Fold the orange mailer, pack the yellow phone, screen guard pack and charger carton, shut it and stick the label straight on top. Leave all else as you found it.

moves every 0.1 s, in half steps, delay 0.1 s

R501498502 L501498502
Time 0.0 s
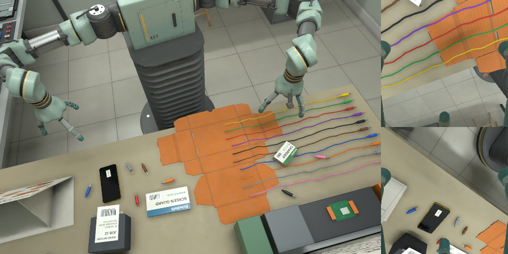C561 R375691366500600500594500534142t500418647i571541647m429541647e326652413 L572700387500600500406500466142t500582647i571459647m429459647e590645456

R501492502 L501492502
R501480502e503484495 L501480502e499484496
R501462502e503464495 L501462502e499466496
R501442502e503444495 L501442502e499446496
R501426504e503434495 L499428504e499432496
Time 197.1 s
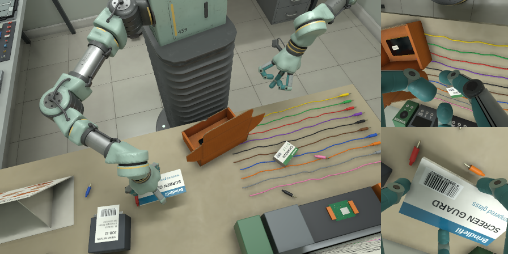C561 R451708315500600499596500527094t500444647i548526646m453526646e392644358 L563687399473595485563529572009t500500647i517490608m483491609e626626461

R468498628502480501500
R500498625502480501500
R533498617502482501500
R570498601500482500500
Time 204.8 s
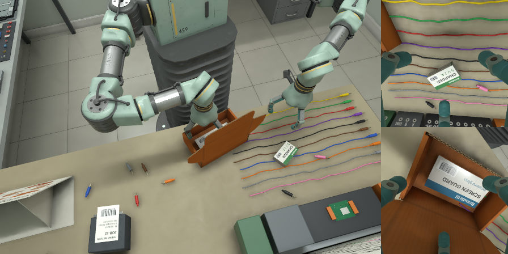C561 R498700364502600501588498547109t500438646i554531646m445531646e431639346 L576699373495600498571505570094t500556647i547473647m453473647e616627435

R354452469515530479500 Lt500498500i499501500m500500499
R352460469516530477500 L502500491i500501500m499499500
R352464469516530477500 Lt500502500i510495501m489494501
R361468471515528479500
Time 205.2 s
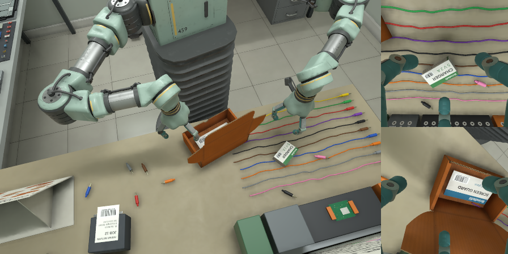C561 R478692359514599508593484533107t500438646i553531646m447531646e403636352 L577701369500600501572500570083t500553647i541476647m459476646e612627429

R373470471513526482500 L501498502
R394474478512522484500
R418478482509518487500
R447486490506512492500
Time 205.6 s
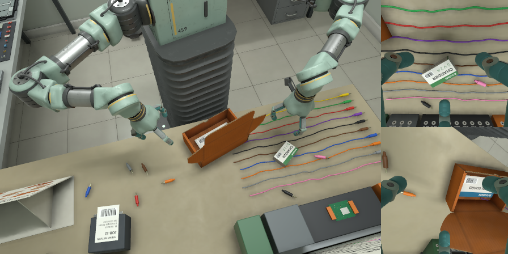C561 R459688355525596512594473519107t500438646i553531646m447530646e379636367 L577701369500600501572500570089t500553647i546474647m454474647e612627429

R472492496
hold
hold
hold
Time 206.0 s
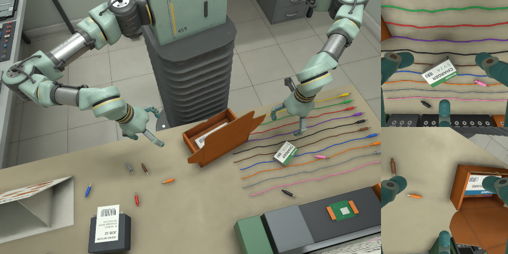C561 R454687354528595513594470514107t500438646i553531646m447530646e372635373 L577701369500600501572500570090t500553647i546474647m454474647e612627429

hold
hold
hold
R503496503
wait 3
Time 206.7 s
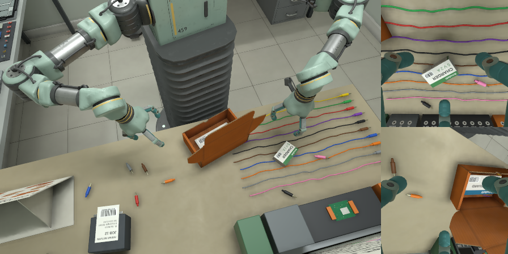C561 R454687354528595513594470514107t500438646i553531646m447530646e372635373 L577701369500600501572500570090t500553647i546474647m454474647e612627429

hold
L503512489
L506528471498498501500
L511550451498496501500
L515566435500494500500
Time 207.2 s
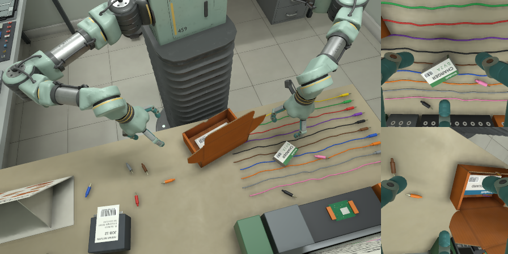C561 R454687354528595513594470514107t500438646i553531646m447530646e372635372 L578704366500600500571500570090t500553647i546474647m454474647e610630427

L516582431499492498500
L514594434
L512598449
L509596464498498501500
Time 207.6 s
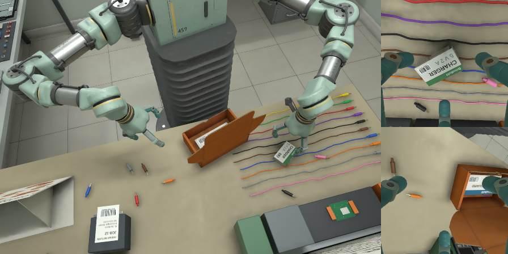C561 R454687354528595513594470514107t500438646i553531646m447530646e372635372 L580717355500600501569499573090t500553647i546474647m454474647e604640419

L507584479
L504572491
L501558498
L501546502
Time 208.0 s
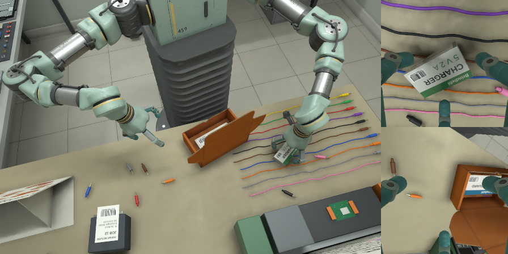C561 R454687354528595513594470514107t500438646i553531646m447530646e372635373 L581729352499600501569500573090t500553647i546474647m454474647e600648417

L501530502
hold
R501498504
hold
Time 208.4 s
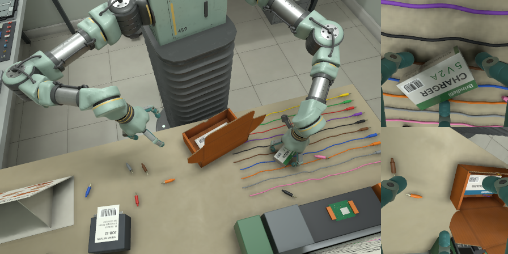C561 R454687354528595513594470514107t500438646i553531646m447530646e372635373 L581734352500600500568500573090t500553647i546474647m454474647e599651416

hold
Lt500492500i493504500m507504500
Lt500488500i490505500m510506500
Lt500488500i490505500m510506500
Lt500488500i489506500m511506500
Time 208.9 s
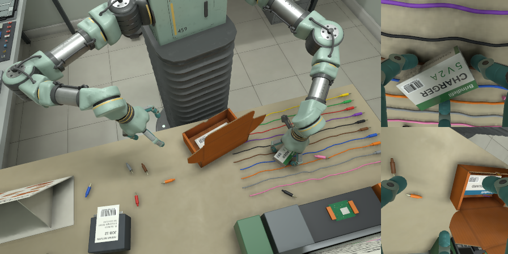C561 R454687354528595513594470514107t500438646i553531646m447530646e372635373 L580734352500600500568500573074t500544647i539478647m461477647e599651416

Lt500488500i489506500m511506500
Lt500498499i498501499m502501499
Lt500496498i494503498m506503498
Lt500493497i489506496m511506496
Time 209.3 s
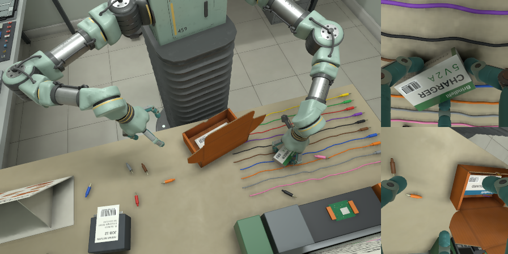C561 R454687354528595513594470514107t500438646i553531646m447530646e372635373 L581734352500600500568500573062t500538647i534480647m466481647e599651416

Lt500490497i487508496m513507496
Lt500491498
Li488507497
hold
L501496504i488506497
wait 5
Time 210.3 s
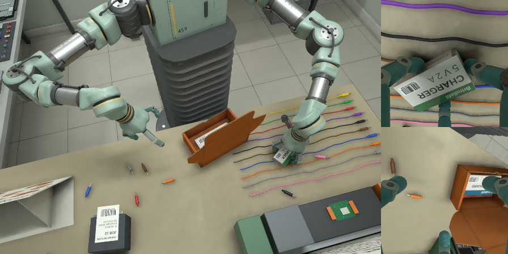C561 R454687354528595513594470514107t500438646i553531646m447530646e372635373 L581734352500600500568500573059t500536646i533481646m467481646e599651417

L501498502
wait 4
L501494504
L501492504
L501486504
L501480502
L499472502
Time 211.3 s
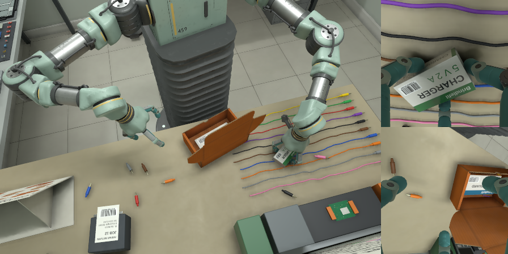C561 R454687354528595513594470514107t500438646i553531646m447530646e372635373 L581733352500600500568500573059t500536646i533481646m467481646e599651417

L499462502
L499448504
L502434506
L501418510i487505497
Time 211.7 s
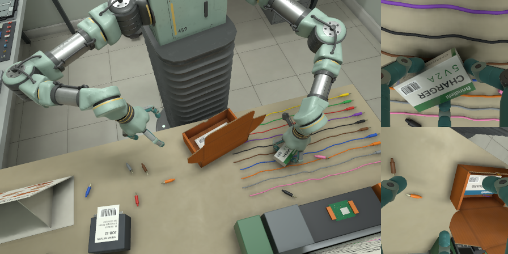C561 R454687354528595513594470514107t500438646i553531646m447530646e372635373 L580729352500600500568500573059t500536646i533481646m467481646e600648417

L499406519
L498406544500502500500
L497416571500506500500
L495440599500510500500
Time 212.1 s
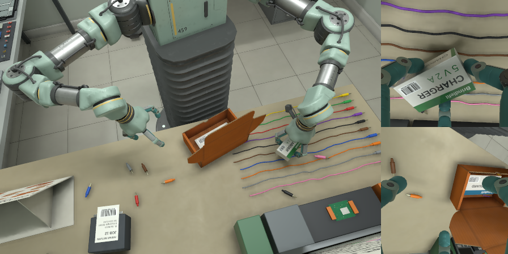C561 R454687354528595513594470514107t500438646i553531646m447530646e372635373 L580716354500600500569500573059t500536646i533481646m467481646e604640419

L490464619500512500500e556464573
L480484626502512499500
L468494630502512501500
L452498626502514501500
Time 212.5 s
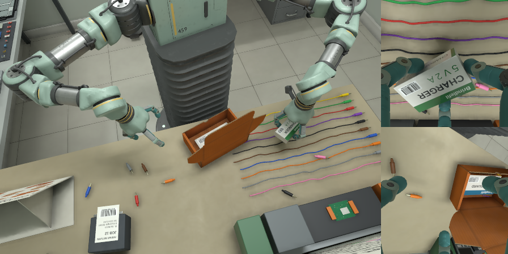C561 R454687354528595513594470514107t500438646i553531646m447530646e372635373 L579709369500600499572500569059t500536646i533481646m467481646e613633430

L440496619501514502500
L424496607500514500500
L412496594500514500500
L396496567502514499500
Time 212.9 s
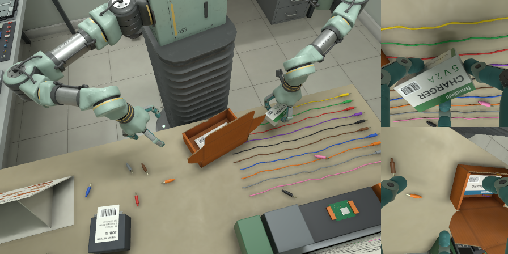C561 R454687354528595513594470514107t500438646i553531646m447530646e372636372 L572709387500600499577500564059t500536646i533481646m467481646e617632438

L384494537502514501500i488507497m513505497
L380494501502514501500
L382494471501512502500
L386496449500512500500
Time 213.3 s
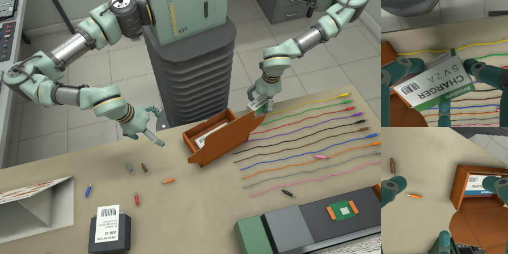C561 R454687354528595513594470514107t500438646i553531646m447530646e372636372 L556709395500600500581500558059t500536646i533481646m467481646e613631431

L388496436500512500500
L389496432500514500500
L391496431501514502500e403512409
L394496432
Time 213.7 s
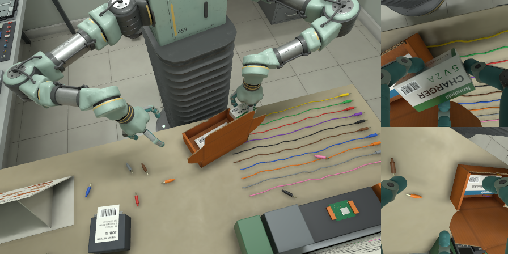C561 R454687354528595513594470514107t500438646i553531646m447530646e372636372 L539709386501600501585499553059t500536646i533481646m467481646e600630414

L398496435i487506497m512506497
L409496443498502501500
L421496450
L435496460
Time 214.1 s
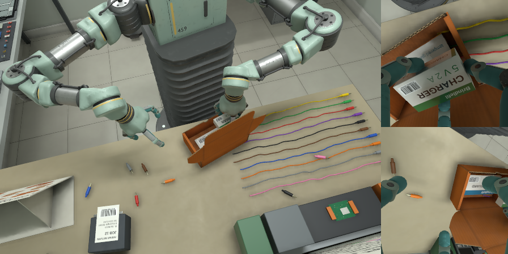C561 R454687354528595513594470514107t500438646i553531646m447530646e372635372 L523708376500600501587499549059t500536646i533481646m467481646e585631403

L449496467
L465496481
hold
L493496498
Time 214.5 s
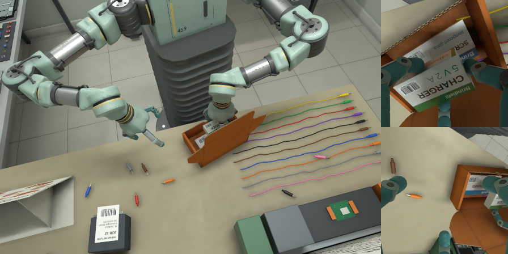C561 R454687354528595513594470514107t500438646i553531646m447530646e372635372 L514708370500600501587499549059t500536646i533481646m467481646e576631398

hold
hold
Li486505496
L501500502
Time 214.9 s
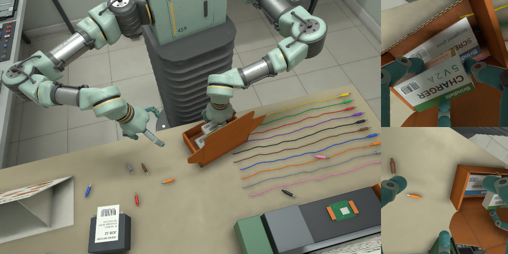C561 R454687354528595513594470514107t500438646i553531646m447530646e372635372 L513708370500600500587500549059t500536646i533481646m467481646e575631397

L502510499
L503524497500498500500
L503544497500496500500
L502558499
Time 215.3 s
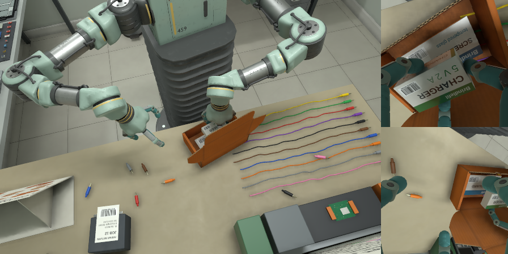C561 R454687354528595513594470514107t500438646i553531646m447530646e372635372 L513710369500600500587500550059t500536646i533480646m467481646e575632397

L501568502
L501568502498498501500
L501562504
L501552504
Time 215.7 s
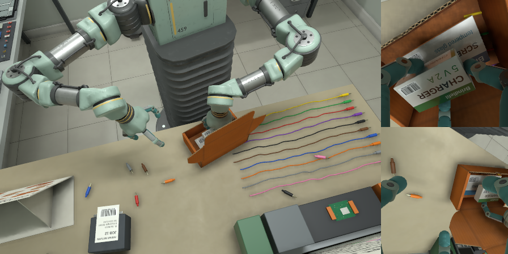C561 R454687354528595513594470514107t500438646i553531646m447530646e372635372 L513722369500600500586500551059t500536646i533480646m467481646e574641398

L501540504
L501532502t500495499i490505498m510504498
Lt500498500i497502500m504501500
L501510502t500501500i501500500m499500500
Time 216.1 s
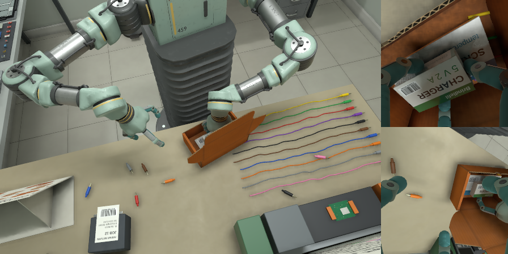C561 R454687354528595513594470514107t500438646i553531646m447530646e372635372 L513727369500600500586500551059t500536646i533480646m467481646e574645398

Lt500502500i502499500m498499500
Lt500503500i502498500m497499500
Lt500504500i503498500m497498500
Lt500509500i507496500m493496500
